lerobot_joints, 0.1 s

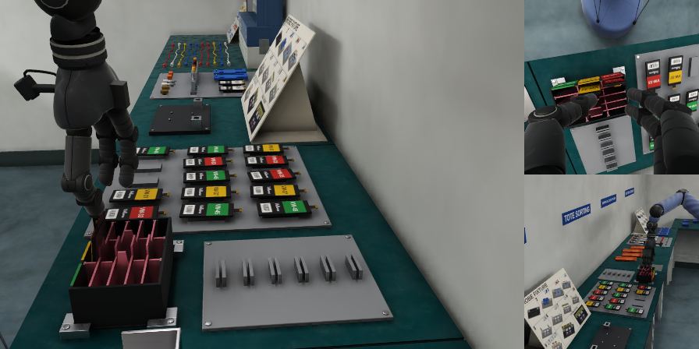R joints 136 68 -130 139 -71 14 92, 505 -341 131, 4 16 -99, 40 90 16, 48, tips 0 -36 176, 15 35 178, -15 34 178. Torso joints 592. Camera 535 -1006 416, 25 89 -39, 96 -27 0
{"j1.pos": 136.4, "j2.pos": 68.1, "j3.pos": -130.2, "j4.pos": 139.3, "j5.pos": -71.3, "j6.pos": 14.3, "j7.pos": 92.3, "grip.pos": 32, "thumb_x.pos": 0.0, "thumb_y.pos": -35.8, "thumb_z.pos": 176.4, "index_x.pos": 15.2, "index_y.pos": 35.2, "index_z.pos": 177.9, "middle_x.pos": -15.2, "middle_y.pos": 34.4, "middle_z.pos": 177.7, "t1.pos": 591.7}

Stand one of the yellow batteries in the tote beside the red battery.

{"j1.pos": 136.4, "j2.pos": 68.6, "j3.pos": -130.2, "j4.pos": 139.7, "j5.pos": -71.3, "j6.pos": 14.2, "j7.pos": 92.3, "grip.pos": 32, "thumb_x.pos": 0.0, "thumb_y.pos": -36.7, "thumb_z.pos": 176.2, "index_x.pos": 15.2, "index_y.pos": 35.3, "index_z.pos": 177.8, "middle_x.pos": -15.2, "middle_y.pos": 34.8, "middle_z.pos": 177.8, "t1.pos": 591.5}
